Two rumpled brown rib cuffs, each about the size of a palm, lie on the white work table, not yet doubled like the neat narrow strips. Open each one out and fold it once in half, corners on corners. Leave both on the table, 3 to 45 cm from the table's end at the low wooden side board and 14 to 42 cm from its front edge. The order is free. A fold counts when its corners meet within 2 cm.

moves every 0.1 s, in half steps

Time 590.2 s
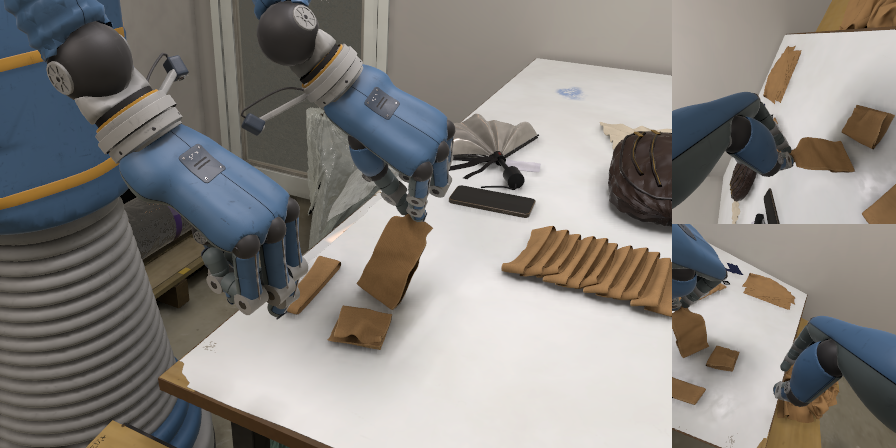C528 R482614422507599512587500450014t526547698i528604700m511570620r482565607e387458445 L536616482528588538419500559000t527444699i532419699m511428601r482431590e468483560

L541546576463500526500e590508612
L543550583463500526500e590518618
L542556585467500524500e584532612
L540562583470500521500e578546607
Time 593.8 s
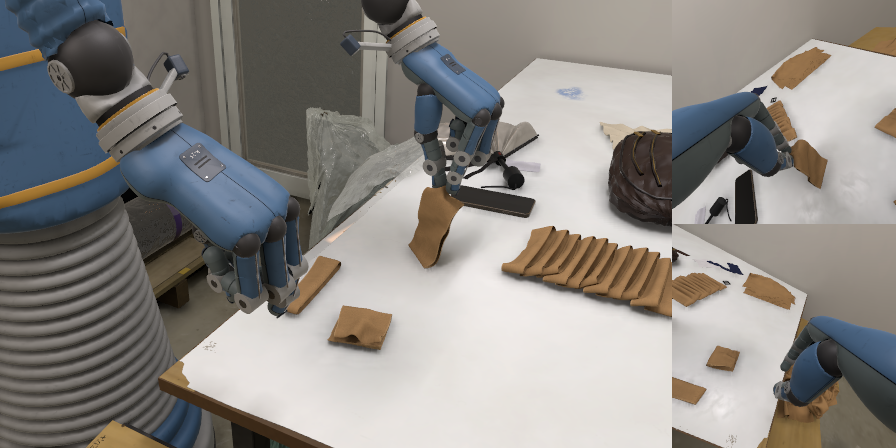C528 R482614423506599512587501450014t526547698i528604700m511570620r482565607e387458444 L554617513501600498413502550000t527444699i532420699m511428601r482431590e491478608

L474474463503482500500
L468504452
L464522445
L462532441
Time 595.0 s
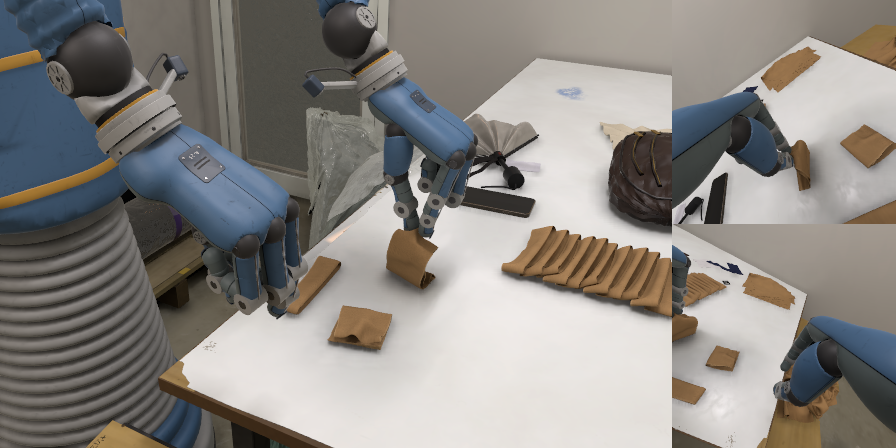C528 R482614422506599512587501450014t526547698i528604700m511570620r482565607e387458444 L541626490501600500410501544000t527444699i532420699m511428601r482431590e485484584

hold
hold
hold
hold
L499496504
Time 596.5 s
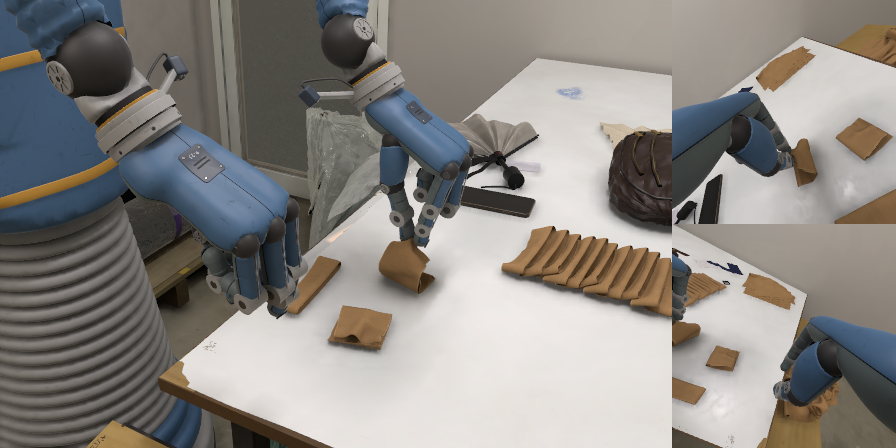C528 R482614422507599512587500450014t526547698i528604700m511570620r482565607e387458444 L539632491501600500413501549000t527444699i532420699m511428601r482431590e487487584

L489558515
L498554520499506499500
L507546522
L511536524
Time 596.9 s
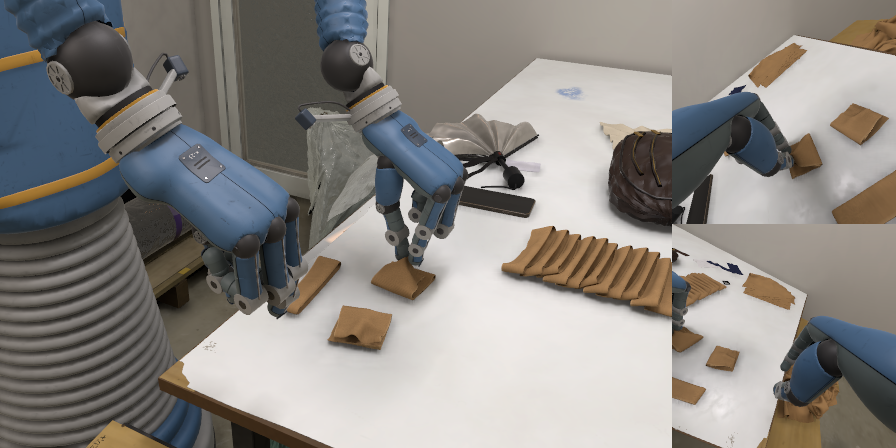C528 R482614422507599512587500450014t526547698i528604700m511570620r482565607e387458444 L538641493502600500415501553000t527444699i532420699m511428601r482431590e490494585

L512526522
L506514517499500501500
L502506510
hold
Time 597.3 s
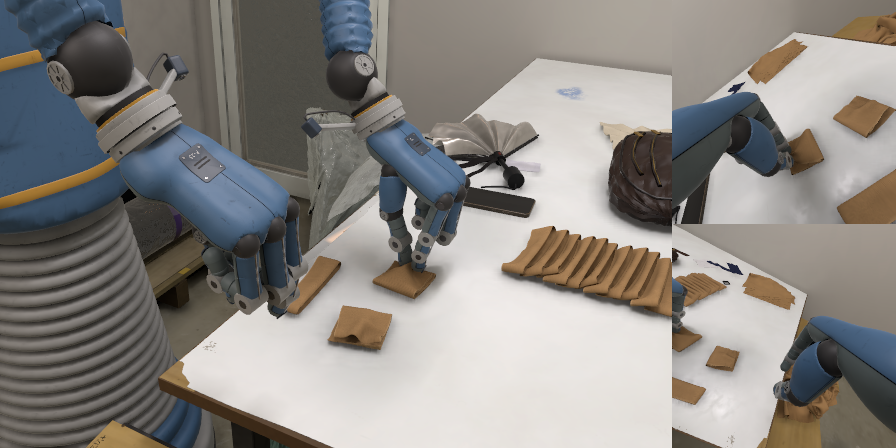C528 R482614423506599512587501450014t526547698i528604700m511570620r482565607e387458444 L540645495501600500415501553000t527444699i532420699m511428601r482431590e492497587

hold
Lt501482495
Lt501489496i500504498m500501504r500502503
Lt500502498i497487501m500503511r500502508
Lt500510499i496476502m500501511r500504514
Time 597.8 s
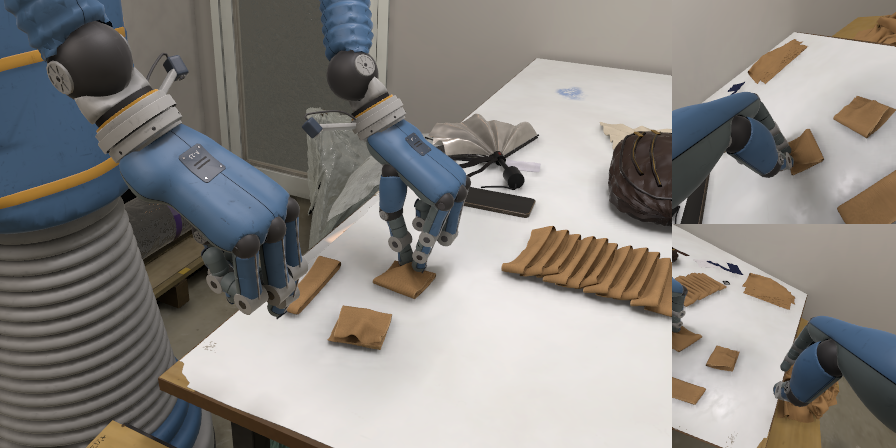C528 R482614422506599512587501450014t526547698i528604700m511570620r482565607e387458444 L540645495501600500415501553000t527444698i531417700m511430606r482433594e492497587

Lt500513500i497475500m500500510r500503511
Lt500510501m500500504r500501508
Li500495499m500500504r500500503
Lm500500504
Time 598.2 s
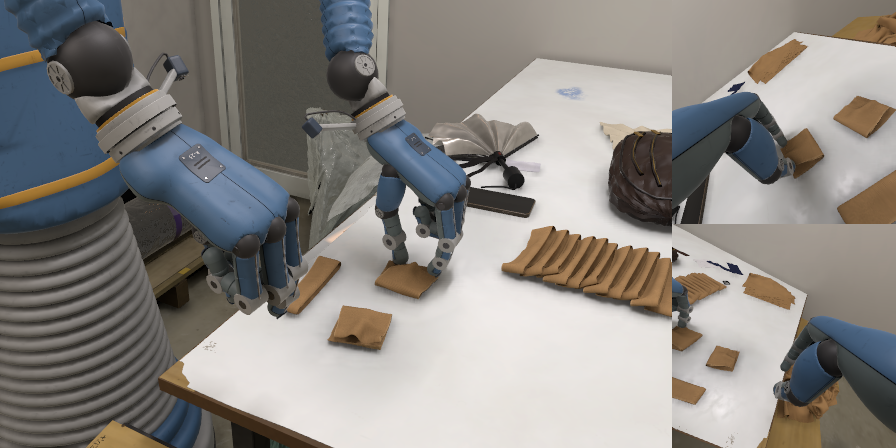C528 R482614422506599512587501450014t526547698i528604700m511570620r482565607e387458444 L540645495501600499415501553019t527456698i528394700m511430616r482435606e492497587

Li500501500
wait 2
Lt500499500
L499494504
L499478507
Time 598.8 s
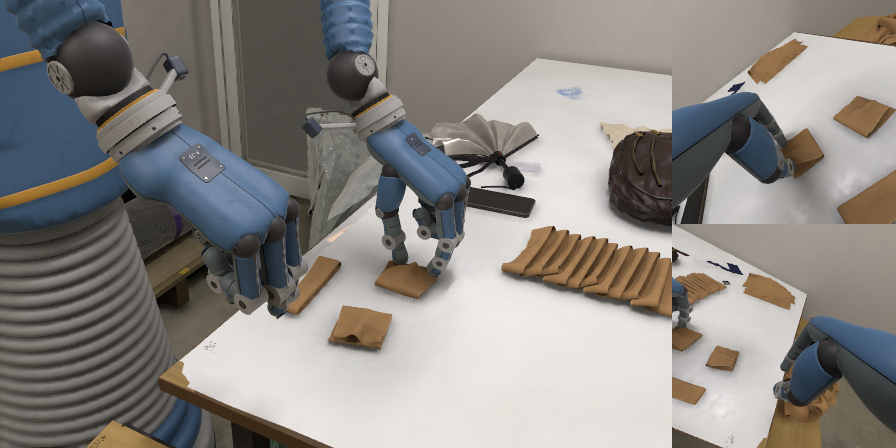C528 R482614422506599512587501450014t526547698i528604700m511570620r482565607e387458444 L540645495501600499415501553018t527456698i528394700m511430619r482435607e492497587

L499458513
L504436531
L505426551
L508430565
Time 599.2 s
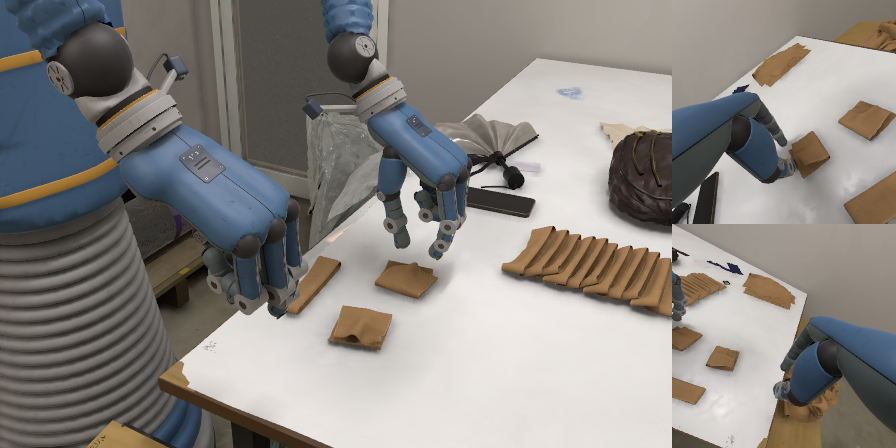C528 R482614422506599513587501450014t526547698i528604700m511570620r482565607e387458444 L540637499502600499415502553018t527456698i528394700m511430619r482435607e491490592

L509442568
L506464552
hold
hold
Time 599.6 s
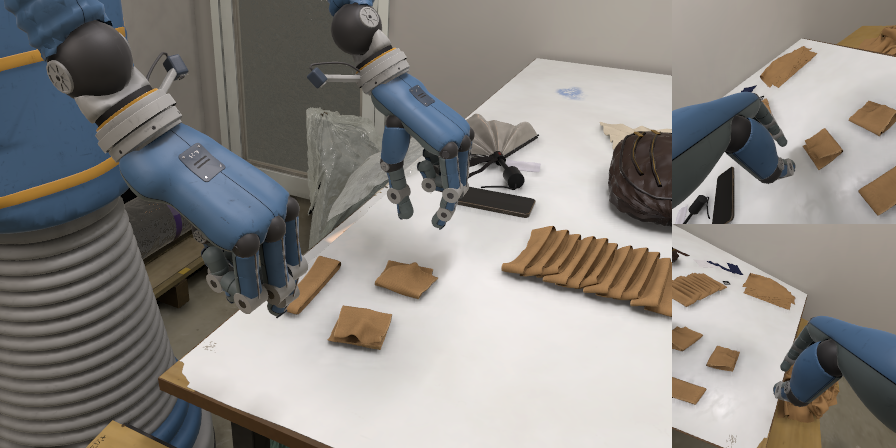C528 R482614423506599512587501450014t526547698i528604700m511570620r482565607e387458444 L542629507502600498415502553018t527456698i528394700m511430619r482435607e491483600

hold
hold
hold
L497500500t500508500i499492500
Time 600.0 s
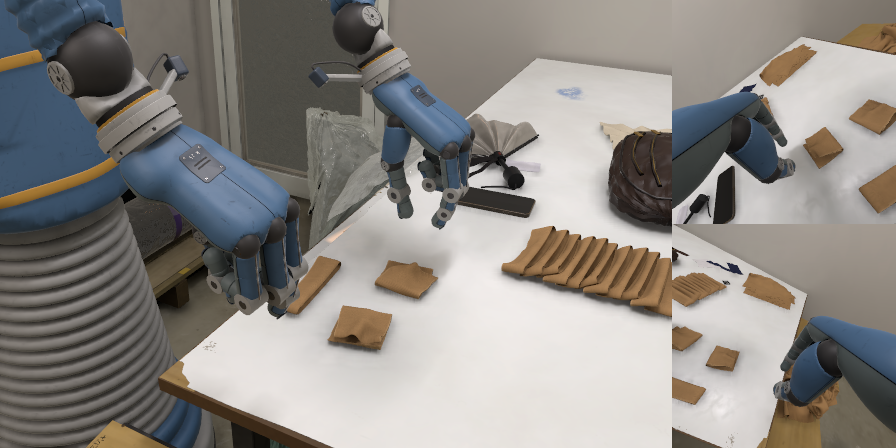C528 R482614422506599512587501450014t526547698i528604700m511570620r482565607e387458444 L542629507501600499415501553018t527456698i528394700m511430619r482435607e491482600

L496504496t500517500i498484500
L494510492t500523500i498477500
L492514488
L492514485500498497500
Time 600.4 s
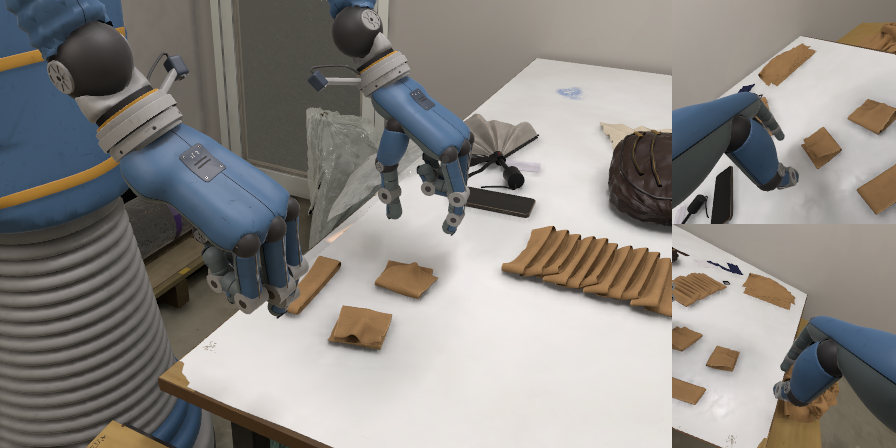C528 R482614423506599512587500450014t526547698i528604700m511570620r482565607e387458444 L541631506501600500415501553051t527478698i526372700m511430619r482435607e491484598

L492514485
L491514483
L492516485499498499500
L492516485
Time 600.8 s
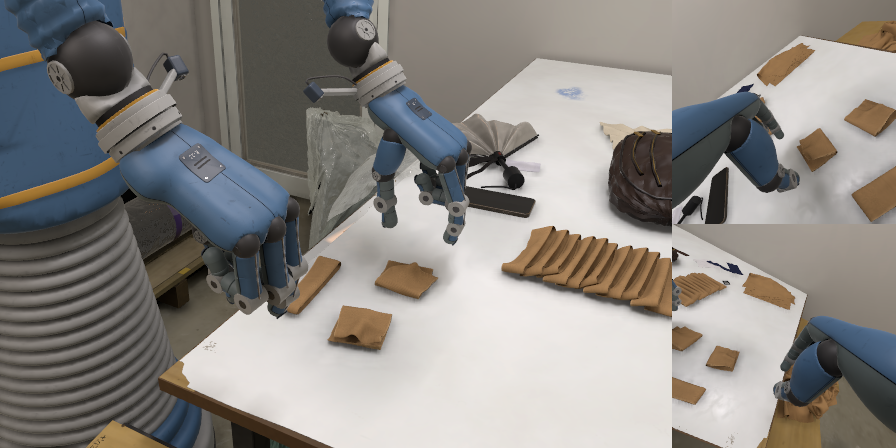C528 R482614423506599512587500450014t526547698i528604700m511570620r482565607e387458444 L540634503502600500415502552054t527480698i526370700m511430619r482435607e491487595

L492516485499498499500
L494514483499498499500
L491516483
L491516483499498499500
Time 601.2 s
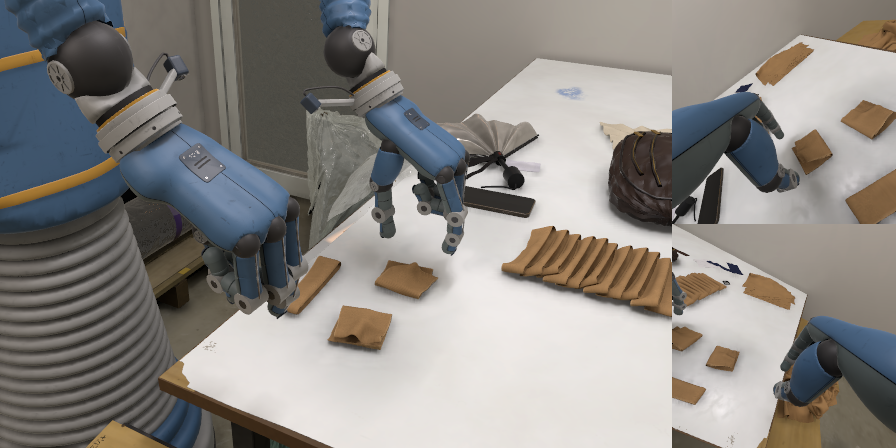C528 R482614423506599512587500450014t526547698i528604700m511570620r482565607e387458444 L540637500502600499414502551054t527480698i526370700m511430619r482435607e491490592

L492514485
L495512487499498499500
L495508490
L496506496
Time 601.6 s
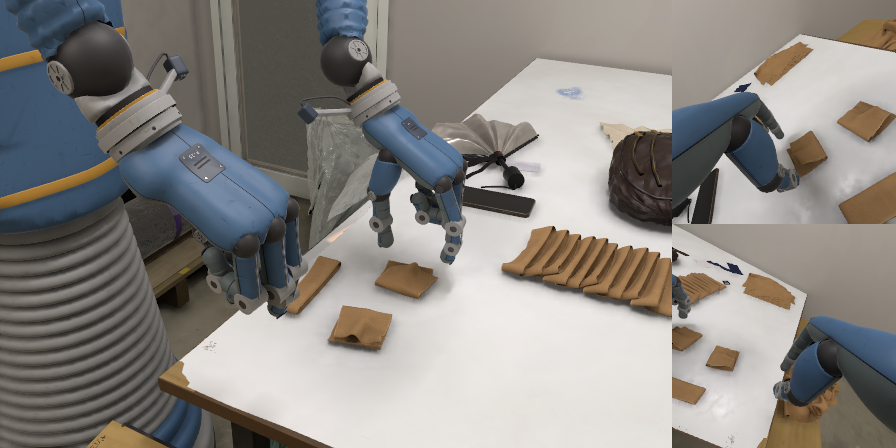C528 R482614422506599512587500450014t526547698i528604700m511570620r482565607e387458444 L539640497502600499413503550054t527480698i526370700m511430619r482435607e491492590

hold
hold
hold
hold
hold
